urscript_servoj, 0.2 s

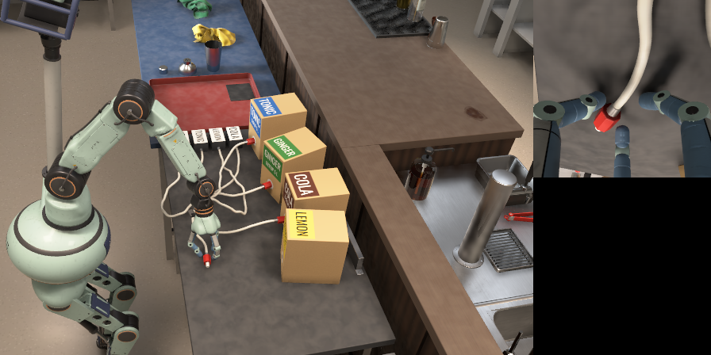R joints 16 24 121 -37 23 24, 388 -192 20, 5 -30 -95, 99 -8 8, 44, tips 0 -29 147, 25 16 146, -27 16 147. Torso joints 261. Base. Camera 194 -1452 1504, 21 72 -67, 97 -23 7
servoj([0.2828, 0.4189, 2.1126, -0.6478, 0.4026, 0.4111])
rq_move(177)
set_thumb([0.000, -0.029, 0.147])
set_index([0.025, 0.016, 0.146])
set_middle([-0.027, 0.016, 0.147])
set_torso([0.261])
set_base([0.000, 0.000, 0.0000])

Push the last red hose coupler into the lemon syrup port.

servoj([0.2803, 0.4222, 2.1097, -0.6559, 0.4114, 0.4185])
rq_move(192)
set_thumb([0.000, -0.024, 0.147])
set_index([0.022, 0.013, 0.147])
set_middle([-0.023, 0.013, 0.147])
